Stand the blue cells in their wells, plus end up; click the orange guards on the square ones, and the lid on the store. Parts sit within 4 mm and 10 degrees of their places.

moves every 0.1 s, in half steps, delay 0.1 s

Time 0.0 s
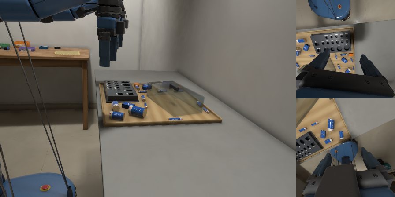C518 R472534433500600500493500400094e397498414 L468534530500600500506500600094e392500518

hold
R501494487498504496500
R503484466497510488500
R508474440499516477500
R510466418500520468500
R512462409502522462500
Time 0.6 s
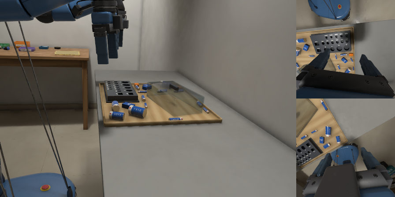C518 R474530423513599499485501401094e393499412 L468534530500600500506500600094e392500518

R514460408505524459500
R513466421505524465500
R511476442503520477500
R506486467501514487500
R504494490
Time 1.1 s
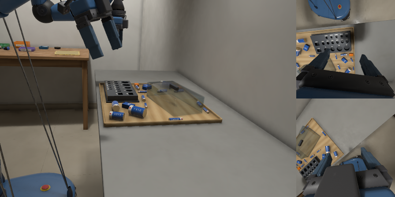C518 R476522403539592498467512406094e380500410 L468534530500600500506500600094e392500518

hold
R500500500
hold
B501497501
B505491505
B511482510
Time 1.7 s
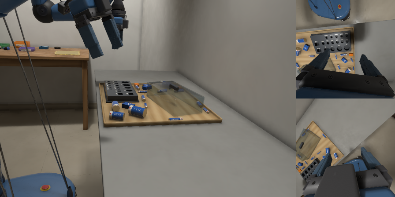C518 R477521402541591496465512407094e380500409 L468534530500600500506500600094e392500518

B516472514
B521463518
B525457522
B528452525
B531448527
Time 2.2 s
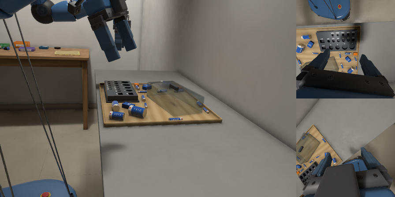C518 R487521394542591498470512405094e392500394 L471534522500600500501500600094e398500503

B533445529
B533444530
B533444530
B533445529
B531448527
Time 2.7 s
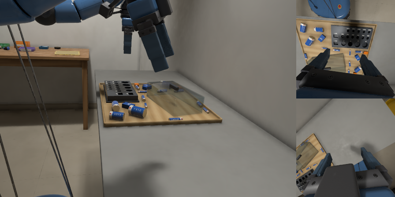C518 R513521375541591503482512402094e416500366 L482534500500600500489500599094e410500476

B528452525
B524458522
B520465519
B516472515
B511481510
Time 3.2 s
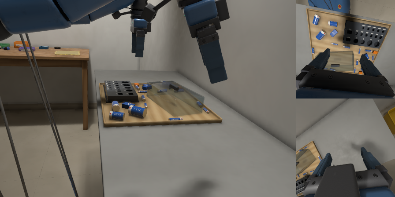C518 R535521363541591508491512401094e439500346 L493534485500600500480500598094e423500454

B505490505
hold
hold
hold
hold
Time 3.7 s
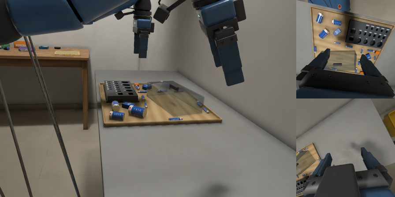C518 R539521362541591508493512401094e444500342 L495534482500600500478500598094e425500450

hold
hold
R501504497 L501504497 B500500500
R498514501e500514500 L498514501e500514500
R497528503e500532500 L497528503e500532500
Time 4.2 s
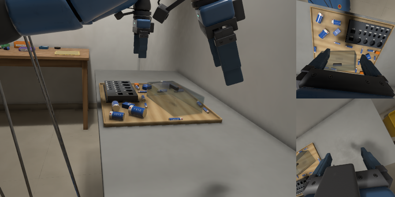C518 R539522361541591508493512401094e443500342 L495535482500600500478500598094e425500450

R499540503e500542500 L499542503e500542500
R502550499e496542500 L502552499e497542499
R501548497e497540499 L501548497e497540499
R499544498e497540499 L501542497e500540500
R500538500e500540500 L500538500e500540500
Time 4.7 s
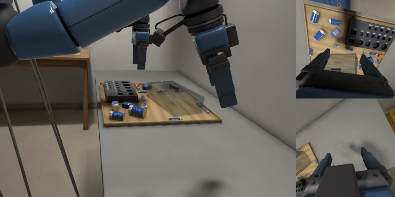C518 R539533362541591508493512401094e443510342 L494546483500600500478500598094e425510450

R498538501e500540500 L498538501e500540500
R498536501e500540500 L498536501e500540500
R500538500e500540500 L498538501e500540500
R500536500e503540501 L500536500e501540502
R500526500e505540502 L500526500e505538502
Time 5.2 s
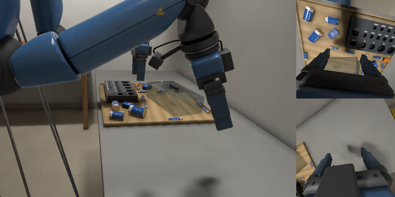C518 R539544362541591508493512401094e443521342 L494557483500600500478500598094e425521450

hold
R500500500 L500500500
hold
hold
hold
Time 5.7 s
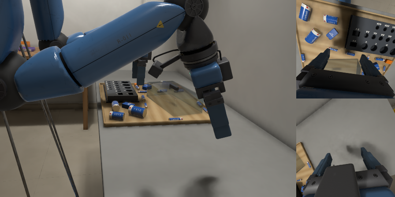C518 R539547362541591508493512401094e443526342 L494560483500600500478500598094e425526450

L515500520501496493460
L529500544503492486460
L545498568506490478460
L557498587508488473460
L565500594510488472460
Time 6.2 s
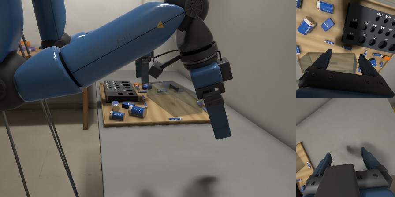C518 R539547362541591508493512401094e443526342 L499560489507600502475500597084e428525452

L565504594510488472460
L559510586510490472468
L552518574509492475500
L541530559508492482500
L531538543505494487500
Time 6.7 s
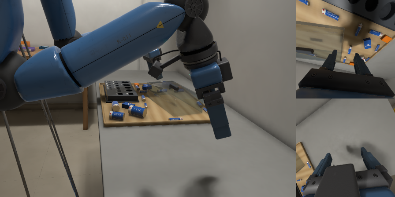C518 R539547362541591508493512401094e443526342 L516563515533593513464500593047e435524460

L517544525505498491500
L506542508
L500528500
hold
hold
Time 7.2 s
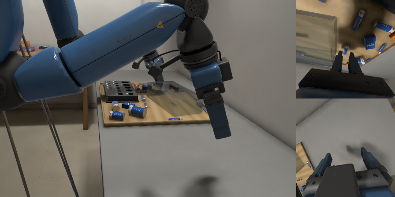C518 R539547362541591508493512401094e443526342 L521572522539591516462500592022e436523462

hold
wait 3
L500508500500498500500
L500518500
L498524501
L498526501499498498500
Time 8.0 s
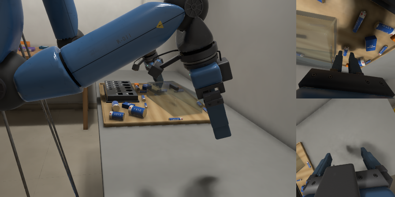C518 R539547362541591508493512401094e443526342 L521575522539591517461500592022e436523461

L500522500
L500516500500500500500
L500510500
L500508500
hold
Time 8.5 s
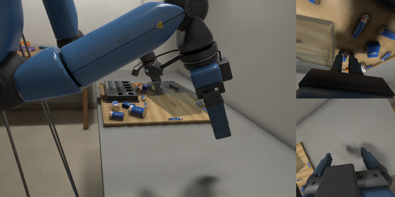C518 R539547362541591508493512401094e443526342 L521580522539591517460500592022e436523461

hold
hold
L499498498500500500478
hold
L500500500
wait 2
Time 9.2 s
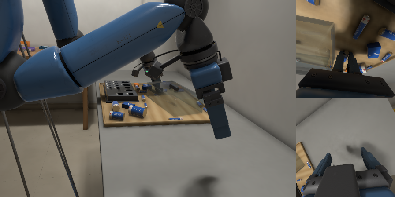C518 R539547362541591508493512401094e443526342 L521581522539591517460500592013e436523461

hold
L497492499501502502500
L493476499502504506500
L480468498506512515500
L464470497512524530500
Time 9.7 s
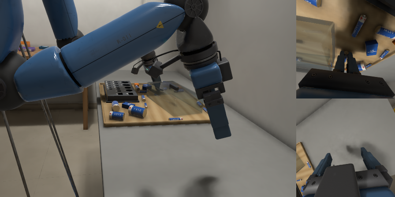C518 R539547362541591508493512401094e443526342 L519577521536592517463497593013e436523461

L451474496519532542500
L444476495522536549500
L439478495523540551500
L438476495524540553500
L438476495524540553500
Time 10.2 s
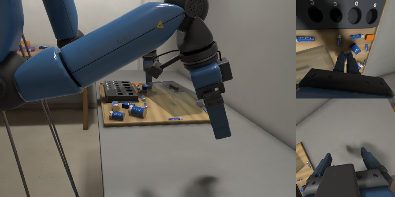C518 R539547362541591508493512401094e443526342 L505571520504596528501472596013e437523460

L438476497524540553500
L438478497522540554500
L440480497522540554500
L442480496522538554500
L442482496522538554500
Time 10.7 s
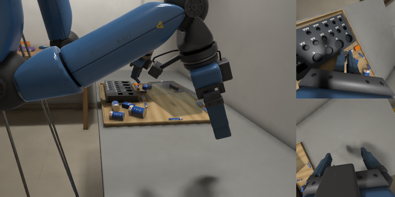C518 R539547362541591508493512401094e443526342 L488564519474581552552466578013e433525454

L444486495522538554500
L446490494522540554500
L450494495521538552500
L455500497519532546500
L466508497512524534500
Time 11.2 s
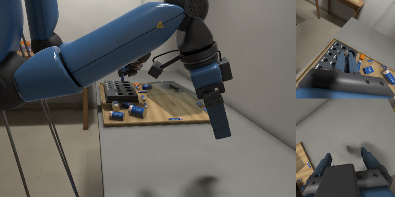C518 R539547362541591508493512401094e443526342 L474561518464551578588490547013e420526448

L480518499506514519500
L491520499504506509500
hold
hold
hold
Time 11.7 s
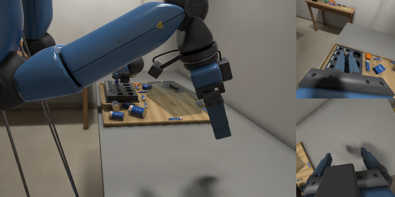C518 R539547362541591508493512401094e443526342 L470565517465542584592500538013e415526446

hold
L500500500
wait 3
L500500500
L501504502
L503508501
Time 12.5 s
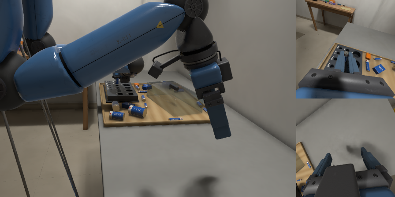C518 R539547362541591508493512401094e443526342 L470565517465542584592500539013e415526446

L502508499
L500510500
L500512500
L500510500
L500510500
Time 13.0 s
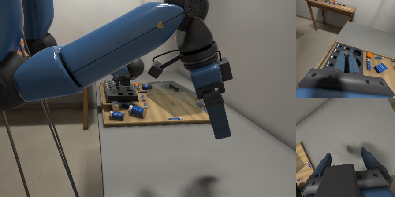C518 R539547362541591508493512401094e443526342 L470568518465542584592500539013e416526446

L500510500
L500510500
L500510500
L499512498
L499508498499502498500
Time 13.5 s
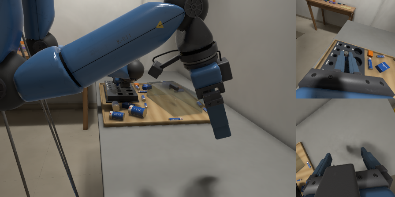C518 R539547362541591508493512401094e443526342 L470571518465542584592500539013e416526447

hold
L498500501500500500500
hold
L500500500500500500528
hold
hold
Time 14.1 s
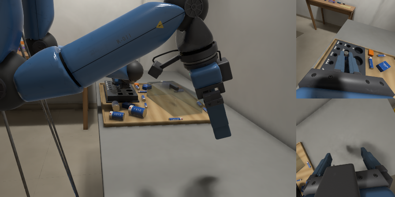C518 R539547362541591508493512401094e443526342 L470572517466543584593500538013e416526446

hold
hold
hold
hold
L500486500
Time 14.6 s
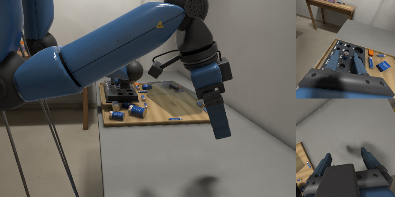C518 R539547362541591508493512401094e443526342 L470572517466543584593500538041e416526446

L500464500
L502460495497498497500
L505472485492496492500
L510486466482492483500
L517498441470486474500
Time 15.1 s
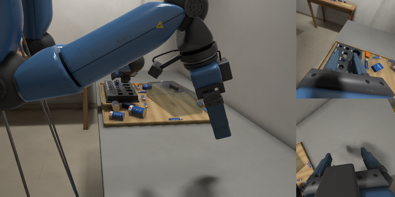C518 R539547362541591508493512401094e443526342 L471565516466546582592498539041e415526446

L523504424461480464500
L530506414459478458500
L532506409457478459500
L531506407457478459500
L533504406456478457500
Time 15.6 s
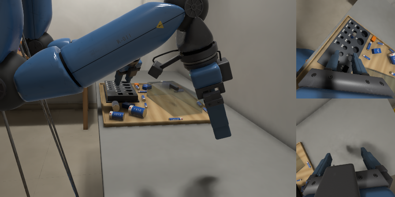C518 R539547362541591508493512401094e443526342 L478566493478583551579485559041e414526446

L533504406456478456500
L533506406456478456500
L533508406455478458500
L535506406453480459500
L533502406453480459500
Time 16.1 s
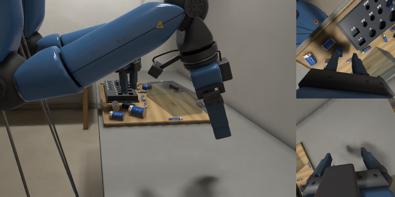C518 R539547362541591508493512401094e443526342 L487567470506599516560484578041e407525445

L530502416454482463500
L526502431459484469500
L519508451472488479500
L510518476487494488500
L503520492493498494500
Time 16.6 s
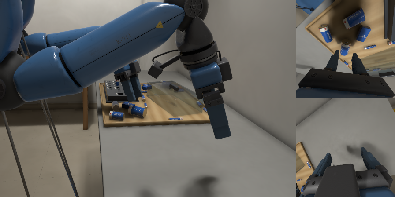C518 R539547362541591508493512401094e443526342 L494568449536592483545499589041e396523442

hold
hold
hold
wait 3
L500510500
L500522500500498500500
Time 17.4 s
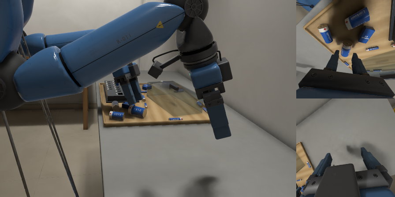C518 R539547362541591508493512401094e443526342 L495570448538591481544500590041e395523442

L499528498
L497530499
L498528501
L500522500
L500512500500498500500
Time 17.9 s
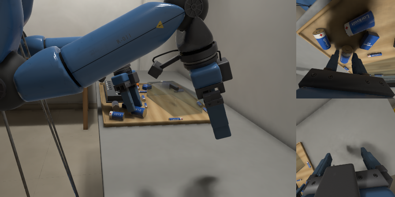C518 R539547362541591508493512401094e443526342 L494577448538591482543500590041e394523442

L500508500
hold
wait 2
L500498500500500500460
hold
hold
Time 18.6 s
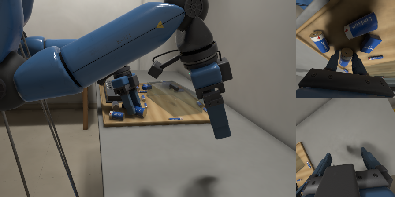C518 R539547362541591508493512401094e443526342 L495580448538591482543500590041e394523442

hold
hold
hold
L498492505503502501500
L496476512506504504500
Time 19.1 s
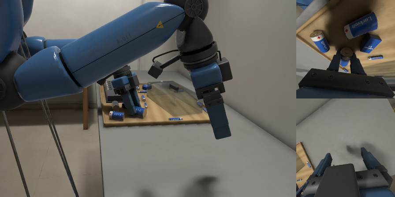C518 R539547362541591508493512401094e443526342 L494580448538591482543500590032e394523442

L494466533516506508500
L488464561529512518500
L483464585539518527500
L480462599547520535500
L479462606549520540500
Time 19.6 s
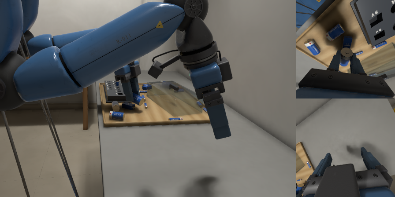C518 R539547362541591508493512401094e443526342 L492572461525597498552488585032e400524442

L480462608548520543500
L478466609545518546500
L478474609546518548500
L477482613546518548500
L476488616545518546500
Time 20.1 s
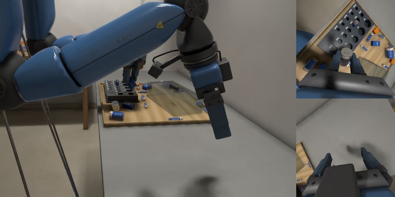C518 R539547362541591508493512401094e443526342 L485562493485589543575482564032e417526447

L478492619544518544500
L478494619544520543500
L480496614541522542500
L483500606539520536500
L488508581529516527500
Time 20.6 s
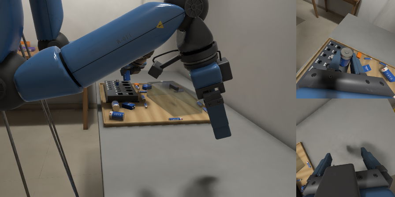C518 R539547362541591508493512401094e443526342 L479561525465555576589495545032e425526450

L495516545518512517500
L499516520
hold
L500502500
hold
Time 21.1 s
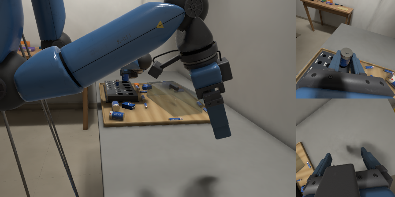C518 R539547362541591508493512401094e443526342 L478564534466542584592500538032e427526451

L498500501501500502500
hold
L500498500
hold
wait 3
L499502498
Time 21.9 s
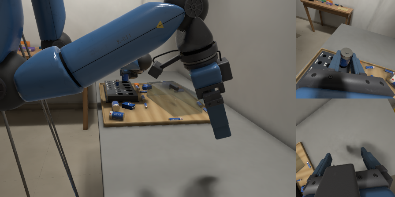C518 R539547362541591508493512401094e443526342 L478564534465542584592500538032e427526451

L499506498499500498500
L499508498
L500510500
L500510500
L500510500
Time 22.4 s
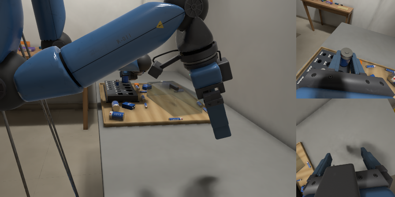C518 R539547362541591508493512401094e443526342 L477566534466542584592500538032e427526451

L500510500
L500510500
L500508500
L500508500
L499510498
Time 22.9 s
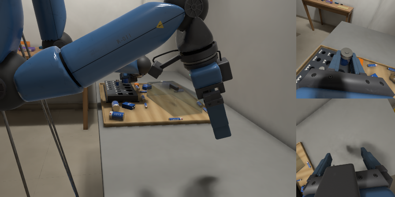C518 R539547362541591508493512401094e443526342 L478569534466543584592500538032e427525451

L499510498
L500508500
L500504500
hold
hold
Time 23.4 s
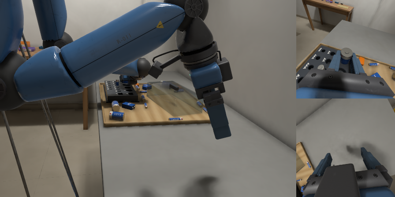C518 R539547362541591508493512401094e443526342 L477572534466543584592500538032e428525452

L500500500500500500520
hold
hold
hold
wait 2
L500494500
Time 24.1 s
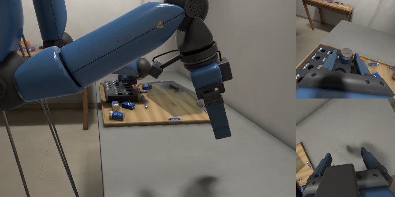C518 R539547362541591508493512401094e443526342 L477572534466543584592500538052e428525452

L500472500
L502452499
L507448497498498496500
L520454492495496489500
L548468480491490473500
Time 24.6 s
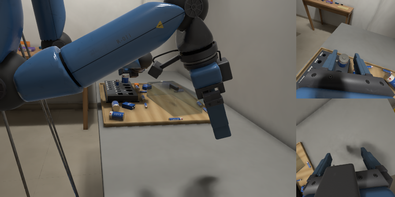C518 R539547362541591508493512401094e443526342 L479562534466544583592498539052e427526451

L576478469485484459500
L595484459480480452500
L604488448478476453500
L605488439476474453500
L603486436474472457500
